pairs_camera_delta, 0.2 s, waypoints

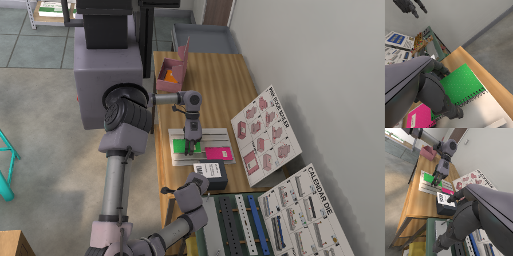R -8 234 1200, -9 56 82, 35 -75 55, 65, tips 15 -8 124, 25 100 126, 5 43 74, -11 40 66, -27 38 59. L -25 79 1510, -13 67 74, -13 -75 65, 78, tips 15 -1 125, 25 -94 126, 5 -94 126, -12 -42 56, -28 -39 51. Base. Camera 2039, 14 -66 -73

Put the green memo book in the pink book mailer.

R: position x=+0 y=+0 z=+0 grip=-1 thumb thumb_x=+0 thumb_y=+0 thumb_z=+0 index index_x=+0 index_y=+0 index_z=+0 middle middle_x=+0 middle_y=+0 middle_z=+0 ring ring_x=+0 ring_y=+0 ring_z=+0 little little_x=+0 little_y=+0 little_z=+0 | L: position x=-39 y=-21 z=-6 rotation rx=-0.2 ry=+0.1 rz=+1.2 grip=-15 thumb thumb_x=+1 thumb_y=-15 thumb_z=+1 index index_x=-1 index_y=+8 index_z=+1 middle middle_x=+0 middle_y=+7 middle_z=+0 ring ring_x=+0 ring_y=+1 ring_z=+0 little little_x=+0 little_y=+0 little_z=+0
